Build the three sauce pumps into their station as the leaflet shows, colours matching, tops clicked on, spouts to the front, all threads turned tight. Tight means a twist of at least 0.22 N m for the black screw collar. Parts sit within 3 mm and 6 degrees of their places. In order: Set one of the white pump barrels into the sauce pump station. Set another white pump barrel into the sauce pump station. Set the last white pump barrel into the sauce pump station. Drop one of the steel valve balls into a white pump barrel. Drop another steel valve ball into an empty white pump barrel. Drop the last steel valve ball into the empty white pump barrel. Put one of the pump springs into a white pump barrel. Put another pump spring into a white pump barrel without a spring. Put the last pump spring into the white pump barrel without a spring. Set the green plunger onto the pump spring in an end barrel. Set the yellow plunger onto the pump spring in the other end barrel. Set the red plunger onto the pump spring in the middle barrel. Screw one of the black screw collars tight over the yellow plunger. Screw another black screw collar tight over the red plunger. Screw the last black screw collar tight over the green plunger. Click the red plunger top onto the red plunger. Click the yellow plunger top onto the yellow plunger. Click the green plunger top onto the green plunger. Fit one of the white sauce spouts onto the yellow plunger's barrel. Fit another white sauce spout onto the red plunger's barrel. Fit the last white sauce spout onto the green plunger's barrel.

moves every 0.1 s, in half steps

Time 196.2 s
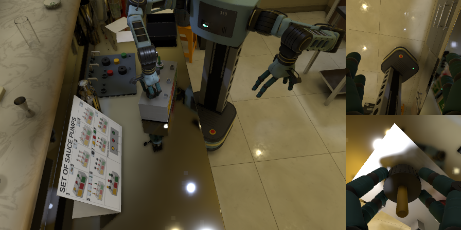C552 R472708446500600501437500578040t520472630i519528630m481529631r481471630e455642520 L594663410500600501404500473112t519566631i519434631m481434631r481566631e651638452

R499498503497368499500t499499500i500501500e498506501
R499498503498368501500t499499501m500501500
R500500504498368501500t499498501r500499500
R500500504500368500500r500499501
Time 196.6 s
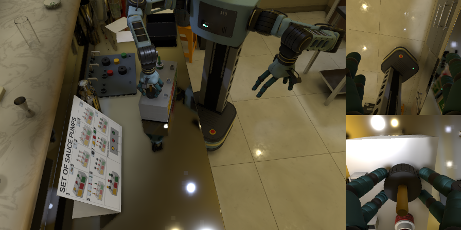C552 R472708446500600500400500508042t519471631i519529630m481530631r481471630e455643520 L594663410500600501404500473112t519566631i519434631m481434631r481566631e651638452

R499500503500368500500i500501501
R499498503500368500500
R499498503500368500500
R499498503499368498500e501504497
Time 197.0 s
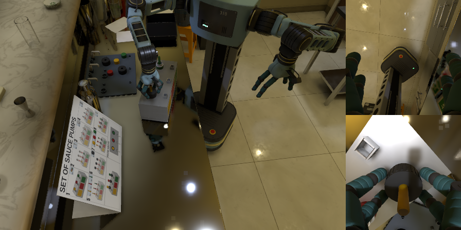C552 R472708446500600500425500434043t518470631i519530631m481530631r481470631e455644521 L594663410500600501404500473112t519566631i519434631m481434631r481566631e651638452

R499500503499370498500
R499500503500370500500
R500500504500376500500
R499498503500412500500
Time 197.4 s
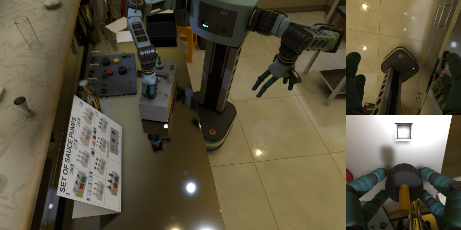C552 R472708446500600500492500400043t518470631i519530631m481530631r481470631e454645521 L594663410500600501404500473112t519566631i519434631m481434631r481566631e651638452

hold
R499500503500486500500
R502500504
hold
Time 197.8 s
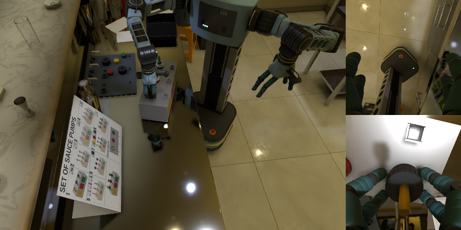C552 R472708446500600500504500400043t518470631i519530631m481530631r481470631e454646521 L594663410500600501404500473112t519566631i519434631m481434631r481566631e651638452

Rt500505501i500494500m500496501r500505500
R499498503500502500500t500505501
R499498503500506500500t500505500m500495500r500505500
R499500503500518500500t500502499i500498499m500498499r500502499
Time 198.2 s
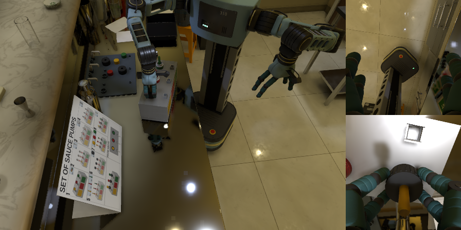C552 R472708446500600500502500400035t518474632i519526632m481527631r481475631e454646521 L594663410500600501404500473112t519566631i519434631m481434631r481566631e651638452

R500500504500534500500t500507498i500489497m500489497r500510497
R500500504500568500500t500513496i500480493m500481494r500519494
R500498504500602500500t500517494i500474490m500475491r500524491
R500498504500626500500t500514495i500478492m500480493r500518493e503492497
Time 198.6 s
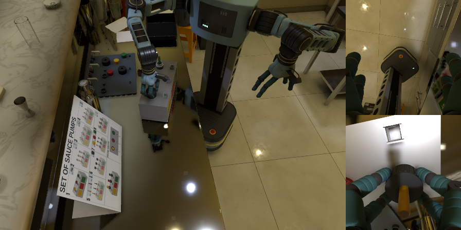C552 R472708446500600500459500409031t519477630i519524631m481524630r481479630e454646520 L594663410500600501404500473112t519566631i519434631m481434631r481566631e651638452

R499498503500634500500i500478492m500479493r500519493
R497498503500636500500t500513496i500477492m500478493
R497498503498636501500m500479493
R497498503498638501500i500478492
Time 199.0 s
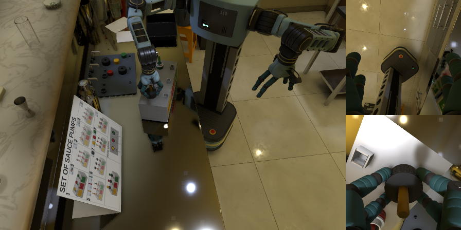C552 R472708446500600500405500469030t519477630i519523630m481523630r481478630e455644520 L595663410500600501404500473112t519566631i519434631m481434631r481566631e651637452

R498498505500638500500t499512496i500479492m500481493r500518493e504488498
R498498505500636500500i500480493m500482494
R498498505500636500500t499511497i500481494r500517494
R498498505500636500500
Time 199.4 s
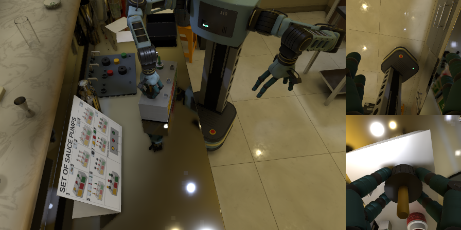C552 R472708446500600500413500549030t519477630i519523630m481523630r481478630e455642520 L594663410500600501404500473112t519566631i519434631m481434631r481566631e651637452

R498498505500638500500t499512496i500480493r500519493
R498498505500636500500
R498498505501628502500e507490495
R498498505501590502500
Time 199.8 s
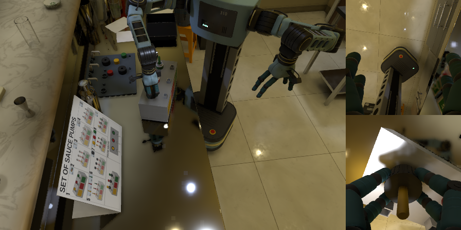C552 R472708446500600500474500596030t519476630i519522630m481523630r481478630e455641520 L594663410500600501404500473112t519566631i519434631m481434631r481566631e651638452

R498498505500548500500
hold
R498498505500508500500
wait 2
Rt500510497i500485495m500486495r500515495
Rt500503499i500495499m500495499r500505499
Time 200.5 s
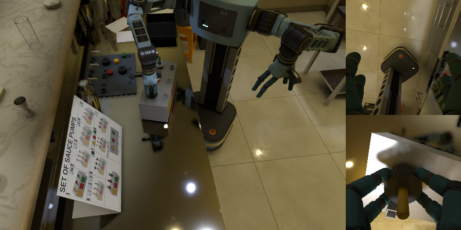C552 R472708446500600500484500599030t519476630i519522630m481523630r481478630e455640520 L594663410500600501404500473112t519566631i519434631m481434631r481566631e651638452

Rt500499500i500501500m500501500r500499500
Rt500497500i500503500m500503500r500497500
Rt500496500i500505500m500505500r500495500
Rt500494500i500508500m500508500r500493500
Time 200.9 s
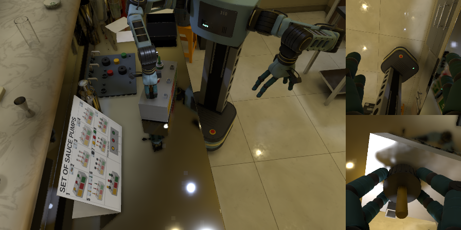C552 R472708446500600500486500599038t519472630i519526631m481526630r481473631e455640520 L594663410500600501404500473112t519566631i519434631m481434631r481566631e651638452

Rt500493500i500508500r500492500
Rt500497500i500505500r500493500
Rt500499501r500497501
Rm500501501r500500501
hold
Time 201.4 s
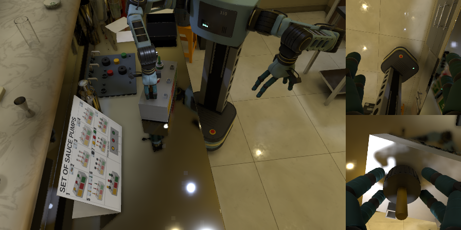C552 R472708446500600500487500599048t519467631i519532631m481532631r481467631e456640520 L594663410500600501404500473112t519566631i519434631m481434631r481566631e651638452

hold
R499472503r500501500
R499442503
R496408506500498500500
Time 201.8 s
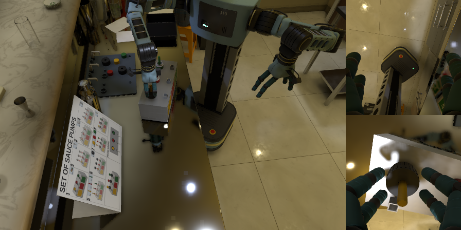C552 R472702446500600500487500599048t519467631i519532631m481532631r481468631e456639521 L594663410500600501404500473112t519566631i519434631m481434631r481566631e651638452

R492392516500492500500
R473402545500476500500
R452428578500456500500
R434458602502442499500e448486595
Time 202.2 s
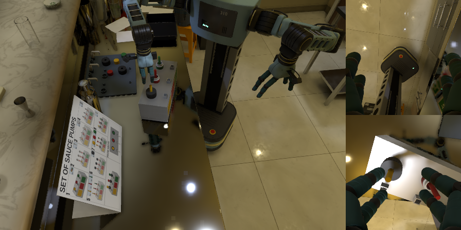C552 R467687454499600499470501596048t519467631i519532631m481532631r481468631e452632528 L595663410500600501404500473112t519566631i519434631m481434631r481566631e651638452

R425482612502436499500e448496605
R424498615502434499500e451512608
R426510616502432499500e457524612
R426518616502432499500
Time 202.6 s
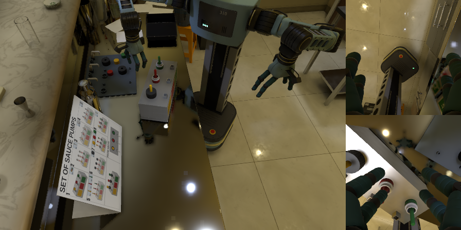C552 R453686474500600499435501576048t519467631i519532631m481532631r481468631e443633548 L594663410500600501404500473112t519566631i519434631m481434631r481566631e651638452

R426526616503434501500
R427534614503434501500
R428542611503436501500
R430550608502436499500
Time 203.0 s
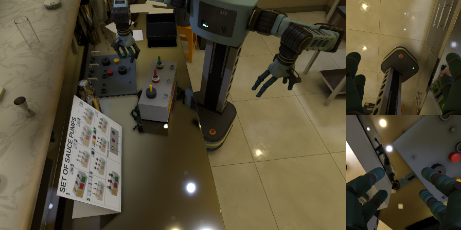C552 R441692493500600499411500546048t519467631i519532631m481532631r481468631e439641568 L594663410500600501404500473112t519566631i519434631m481434631r481566631e651638452

R431556606502438499500
R435566602502440499500
R440576598501444502500
R445588587501450502500
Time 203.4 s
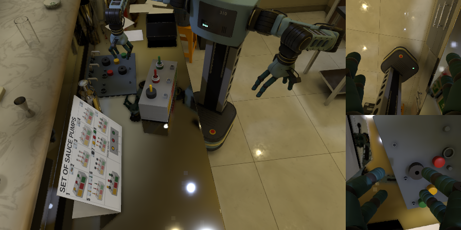C552 R429704510500600499401500511048t519467631i519532631m481532631r481468631e441649585 L594663410500600501404500473112t519566631i519434631m481434631r481566631e651638452

R452598578501456502500
R462608561503466501500
R473612545501474502500
R485598528
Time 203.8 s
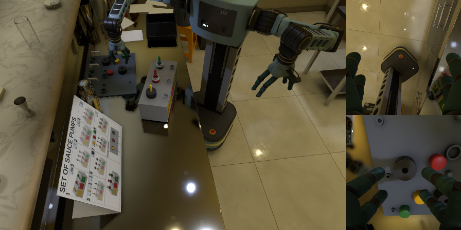C552 R422723520500600500400500491048t519468631i519532631m481532631r481468631e444654592 L594663410500600500404500473112t519566631i519434631m481434631r481566631e651638452

R493576514
R500544504
R501520502
hold
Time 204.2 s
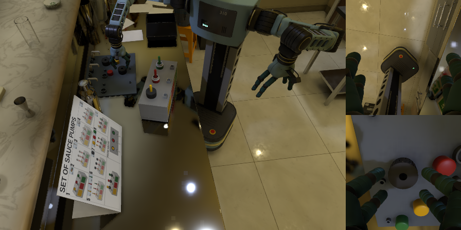C552 R422731521500600500401500490048t519468631i519532631m481532631r481468631e444655592 L594663410500600500404500473112t519566631i519434631m481434631r481566631e651638452

hold
R503498501500498500500
hold
hold
R501518502
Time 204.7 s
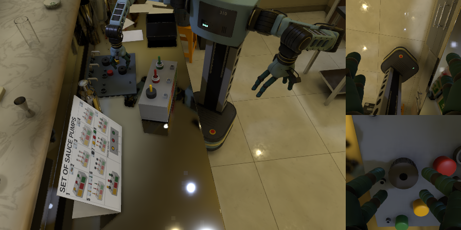C552 R422731521500600500401500489048t519468631i519532631m481532631r481468631e444655592 L594663410500600500404500473112t519566631i519434631m481434631r481566631e651638452

R503536501
R503544501
R503538501
R501522502
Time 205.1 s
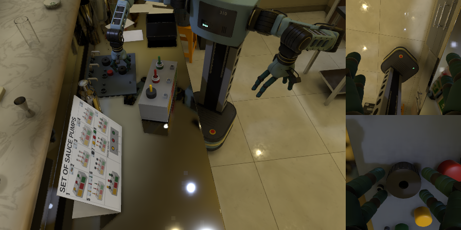C552 R422738521500600500401500489048t519468631i519532631m481532631r481468631e443655590 L594663410500600500404500473112t519566631i519434631m481434631r481566631e651638452

hold
hold
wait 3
R502500499
R503500497
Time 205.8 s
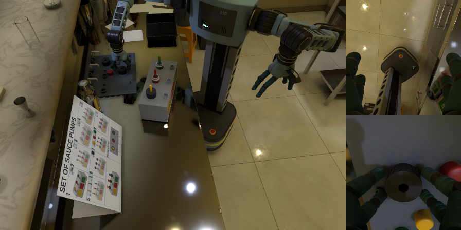C552 R422739521500600500401500489048t519468631i519532631m481532631r481468631e443655589 L594663410500600500404500473112t519566631i519434631m481434631r481566631e651638452

hold
hold
hold
hold
Rt500505500i500495501m500495500r500505500
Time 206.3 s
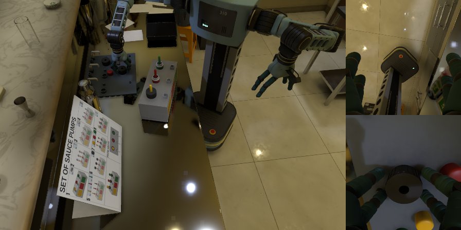C552 R422739520500600500401500489048t519468631i519532631m481532631r481468631e443655589 L594663410500600500404500473112t519566631i519434631m481434631r481566631e651638452

hold
Rt500505500m500495500r500505500
Rt500506500i500495500m500494500r500506500
Rt500504499i500495499m500495499r500505499
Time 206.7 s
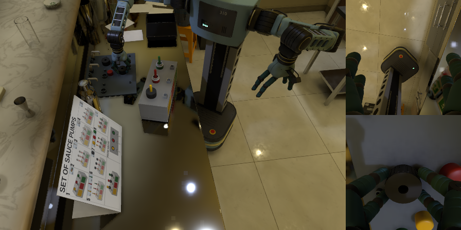C552 R422739520500600500401500489036t519474631i519527632m481526632r481474631e443655589 L594663410500600500404500473112t519566631i519434631m481434631r481566631e651638452

Rt500512496i500481494m500481494r500518494
Rt500514495i500478492m500477492r500522492
Rt500511496i500481493m500480493r500519493
R501484502i500483494r500518494
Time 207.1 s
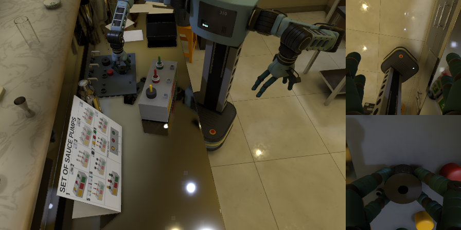C552 R422739521500600500401500489029t519478630i519523630m481523630r481477630e443655589 L594663410500600500404500473112t519566631i519434631m481434631r481566631e651638452

R501458502t499509498i500484495m500483494
R506426498500498500500t499508498i500486496m500485495r500516495
R513398490500492500500t499509498i500484495m500483494r500517495
R528382478500482500500t499511497i500482494m500481493r500519494
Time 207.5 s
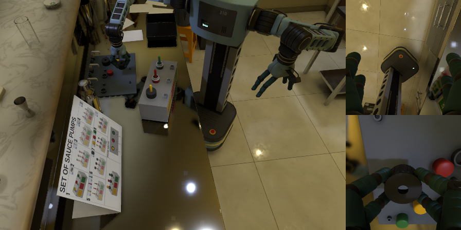C552 R423726519500600499401500486029t519477630i519523630m481523630r481477630e444654592 L594663410500600500404500473112t519566631i519434631m481434631r481566631e651638452

R540378466500472500500t499513496i500480493m500479492r500522492
R555386454502464499500i500479493m500478492
R565396441502456499500i500480493m500479492e483468453 Le500500500
R576408432502448499500t499512496i500481493r500521492e480462439
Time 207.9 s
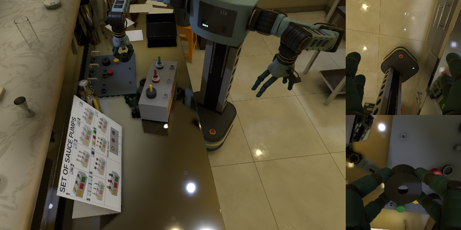C552 R433706511500600499407500464029t519477630i519522630m481523630r481477630e443652589 L594663410500600500404500473112t519566631i519434631m481434631r481566631e651638452

R583416428502442499500t499511497m500480493r500520493e481454426
R590428423502440499500e483454416
R594436419500436500500e488452408
R597446415499434498500i500482494m500481493r500519493e494452401
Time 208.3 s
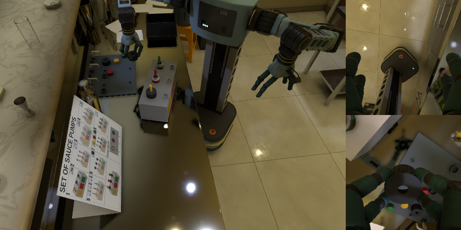C552 R448694497499600500426500433029t519477630i519522630m481523630r481477630e440644575 L594663410500600500404500473112t519566631i519434631m481434631r481566631e651638452

R598452413499432498500e501454396
R600460412499432498500r500519494e510456390
R602468411499430498500i500483494
R598484413499432498500
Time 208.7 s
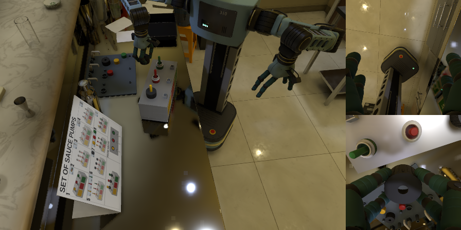C552 R465687481500600501459500409029t519477630i519522630m481523630r481477630e441636556 L594663410500600500404500473112t519566631i519434631m481434631r481566631e651638452

R593504419499438498500
R572526438497452499500
R542546466497472499500
R517546489
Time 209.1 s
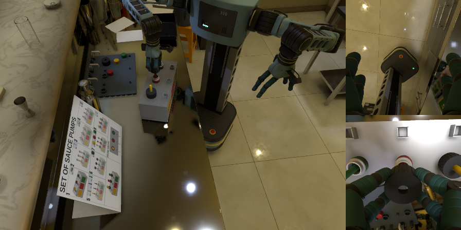C552 R476692471499600501484501401029t519477630i519522630m481523630r481477630e445635541 L594663410500600501404500473112t519566631i519434631m481434631r481566631e651638452

R502532499
hold
Rt499506499i500489497m500488497r500513497
hold
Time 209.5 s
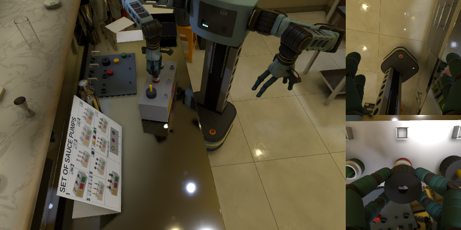C552 R476695471500600500484500401029t519477630i519523630m481523631r481476631e444637541 L594663410500600500404500473112t519566631i519434631m481434631r481566631e651638452

Rm500488496r500513496
Ri500490497
R500500504
R500504504m500489496r500512496
R500508504
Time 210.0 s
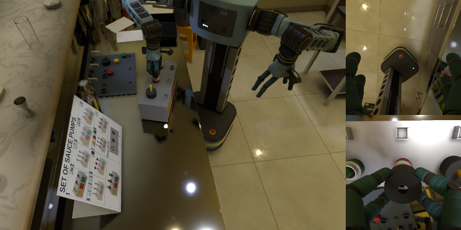C552 R476695471500600500484500401030t519477630i519523630m481523630r481476631e444637541 L594663410500600501404500473112t519566631i519434631m481434631r481566631e651638452

R500514504
R500518504
R499518503
R499516503i500489497m500487497r500513496e501500497
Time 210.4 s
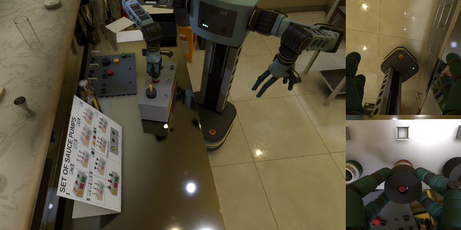C552 R476698471500600500484500401030t519477630i519523630m481523630r481476630e444638541 L594663410500600501404500473112t519566631i519434631m481434631r481566631e651638452

R501512502
R501506502
hold
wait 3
R500500504
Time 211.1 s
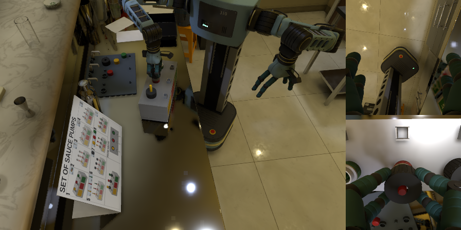C552 R476700471500600500484500401030t519477630i519523630m481523631r481476630e444638541 L594663410500600501404500473112t519566631i519434631m481434631r481566631e651638452

Ri500490497m500488496r500512496
hold
hold
R499510503
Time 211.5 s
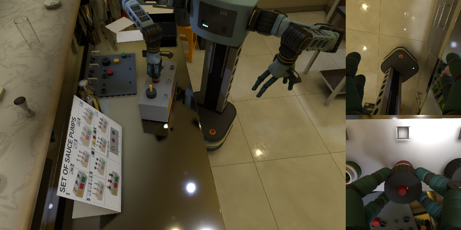C552 R476700471500600500484500401030t519477630i519523630m481523630r481476630e444638541 L594663410500600501404500473112t519566631i519434631m481434631r481566631e651638452

R499522503
R499528503
R499526503
R499520503
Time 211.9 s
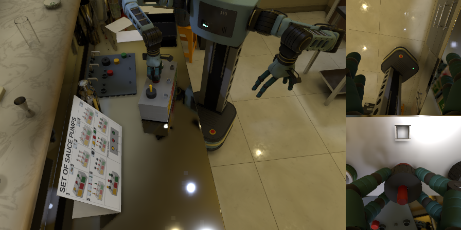C552 R476704471500600500484500401030t519477630i519523630m481523630r481476630e444640541 L594663410500600501404500473112t519566631i519434631m481434631r481566631e651638452

R502516504
R501510502
Rt500508498i500487496m500486496r500513496
Rt500509497i500485495m500484495r500516495
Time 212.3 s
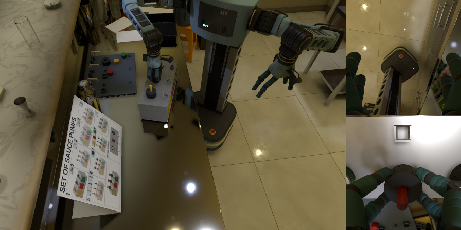C552 R476706471500600500484500401029t519477630i519523630m481523630r481477630e444640540 L594663410500600500404500473112t519566631i519434631m481434631r481566631e651638452

Rt499511496i500482494m500482494r500518494
Rm500481494r500519494
R499502503499506498500t499511496i500481493m500480493r500520493
R499502503499546498500t499512496i500479493m500479492r500521493
R499504503500590500500t499513496i500478492m500478492r500522492
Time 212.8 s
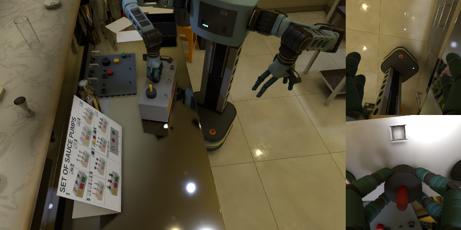C552 R476706471500600500470500405029t519477630i519522630m481523630r481477630e444640540 L594663410500600501404500473112t519566631i519434631m481434631r481566631e651638452

R499504503502622499500t499514496m500477491r500523492e503492497
R500504504502632499500
R500502504500636500500
R499504503500636500500t499513496
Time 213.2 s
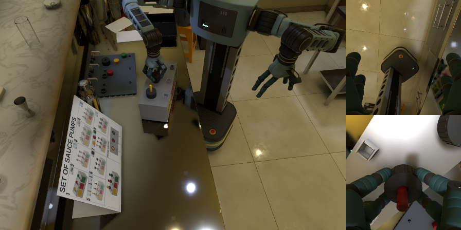C552 R476706471500600500411500454029t519478630i519522630m481523630r481477630e444639540 L594663410500600501404500473112t519566631i519434631m481434631r481566631e651638452

R499504503500636500500m501478492r501522492e503492497
R499504503500636500500t499512496i501479492m501479492r501521492
R499504503500638500500
R499504503500638500500i501480493r501521493e504488498
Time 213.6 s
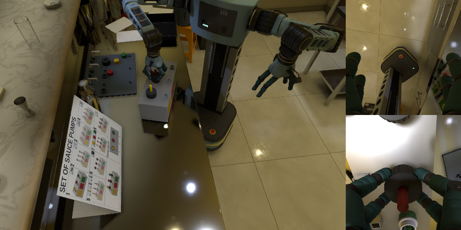C552 R476706471500600500406500534029t519478630i519522630m481523630r481477630e444638540 L594663410500600500404500473112t519566631i519434631m481434631r481566631e651638452

R499504503500638500500
R499502503500636500500
R499504503500636500500
R499504503500636500500e505490496
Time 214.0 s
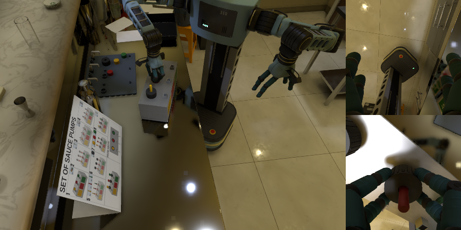C552 R476706472500600500461500592029t519478630i519522630m481523630r481477630e445636540 L594663410500600501404500473112t519566631i519434631m481434631r481566631e651638452

R499504503500638500500
R499504503502638499500
R499504503502636499500
R499504503500636500500e507484495
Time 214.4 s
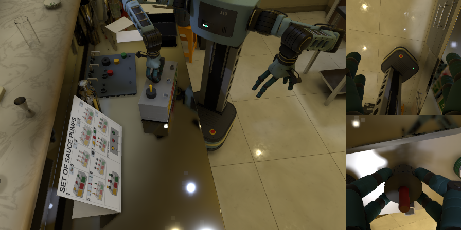C552 R476706471500600500541500591029t519478630i519523630m481523630r481477630e445634540 L594663410500600501404500473112t519566631i519434631m481434631r481566631e651638452

R499504503500636500500
R499504503500638500500
R499504503502638499500
R499504503502638499500
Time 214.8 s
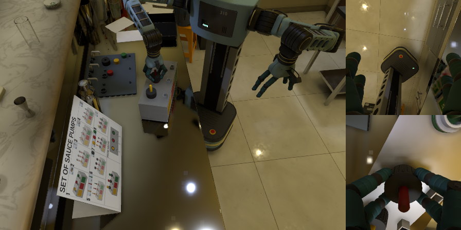C552 R476706471500600500595500531029t519478630i519523630m481523630r481477630e446631540 L594663410500600500404500473112t519566631i519434631m481434631r481566631e651638452

R499504503502636499500e509484494
R499504503500636500500
R499504503500636500500
R499504503502630499500
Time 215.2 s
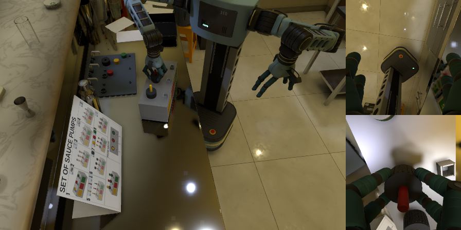C552 R476706471500600499588500452029t519478630i519522630m481523630r481477630e448628539 L594663410500600500404500473112t519566631i519434631m481434631r481566631e651638452

R499504503501592497500
hold
R499502503500516500500
Ri501479492m501478492r501521492
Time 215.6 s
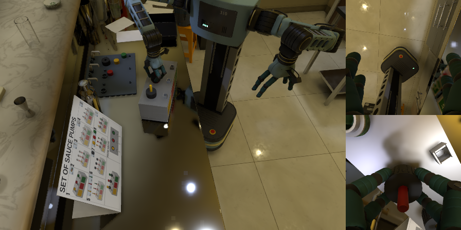C552 R476706471500600500570500428029t519478630i519522630m481523630r481477630e448627539 L594663410500600500404500473112t519566631i519434631m481434631r481566631e651638452

hold
Rt499509498i501484495m501484495r501516495
R499502503500498500500t500503500i500495499m500494499r500506499
R499502503500494500500t500499500i500501500m500501500r500499500
R499504503500482500500t500497500i500503500m500503500r500497500
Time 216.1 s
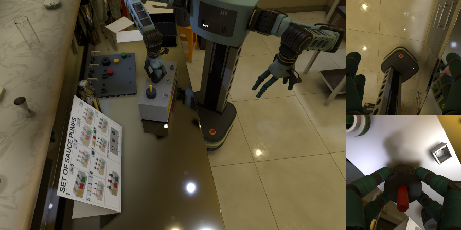C552 R476706471500600500571500430032t519476630i519524630m481524630r481476630e448627539 L594663410500600500404500473112t519566631i519434631m481434631r481566631e651638452

R499504503500466500500t500496500i500504500m500504500r500496500
R499502503500432500500e497506499
R500500504500400500500
R502498504499378498500
